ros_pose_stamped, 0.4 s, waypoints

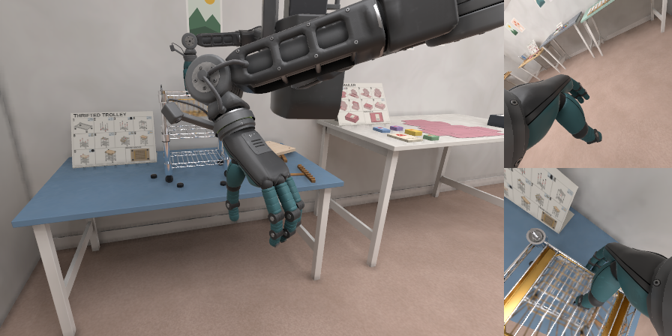R 430 -494 407, -14 51 -85, 20 -82 -53, 61, tips 15 9 124, 21 85 126, 4 85 125, -13 85 122. L 172 572 305, 1 1 -100, 69 -73 0, 73, tips 15 -3 125, 21 -91 125, 4 -91 125, -13 -91 122. Base. Camera 198 942 529, -5 -94 -34, -100 5 2
right_pose: {position: {x: 0.4298, y: -0.4944, z: 0.4071}, orientation: {x: -0.954, y: -0.116, z: 0.040, w: 0.275}}
right_gripper: {position: 0.0607}
right_thumb: {thumb_x: 0.0148, thumb_y: 0.0090, thumb_z: 0.1242}
right_index: {index_x: 0.0211, index_y: 0.0846, index_z: 0.1256}
right_middle: {middle_x: 0.0041, middle_y: 0.0848, middle_z: 0.1254}
right_ring: {ring_x: -0.0125, ring_y: 0.0847, ring_z: 0.1219}
left_pose: {position: {x: 0.1719, y: 0.5723, z: 0.3047}, orientation: {x: -0.929, y: -0.369, z: -0.005, w: 0.002}}
left_gripper: {position: 0.0734}
left_thumb: {thumb_x: 0.0149, thumb_y: -0.0028, thumb_z: 0.1245}
left_index: {index_x: 0.0209, index_y: -0.0911, index_z: 0.1252}
left_middle: {middle_x: 0.0038, middle_y: -0.0913, middle_z: 0.1253}
left_ring: {ring_x: -0.0126, ring_y: -0.0914, ring_z: 0.1217}
base: {forward: 0.0000, left: 0.0000, turn_left: 0.000}

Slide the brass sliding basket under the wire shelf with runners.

right_pose: {position: {x: 0.4285, y: -0.4896, z: 0.4070}, orientation: {x: -0.954, y: -0.116, z: 0.040, w: 0.275}}
right_gripper: {position: 0.0600}
right_thumb: {thumb_x: 0.0148, thumb_y: 0.0091, thumb_z: 0.1242}
right_index: {index_x: 0.0211, index_y: 0.0844, index_z: 0.1256}
right_middle: {middle_x: 0.0046, middle_y: 0.0845, middle_z: 0.1254}
right_ring: {ring_x: -0.0125, ring_y: 0.0843, ring_z: 0.1219}
left_pose: {position: {x: 0.1719, y: 0.5725, z: 0.3048}, orientation: {x: -0.929, y: -0.369, z: -0.005, w: 0.002}}
left_gripper: {position: 0.0729}
left_thumb: {thumb_x: 0.0148, thumb_y: -0.0031, thumb_z: 0.1245}
left_index: {index_x: 0.0209, index_y: -0.0909, index_z: 0.1252}
left_middle: {middle_x: 0.0037, middle_y: -0.0912, middle_z: 0.1253}
left_ring: {ring_x: -0.0126, ring_y: -0.0921, ring_z: 0.1217}
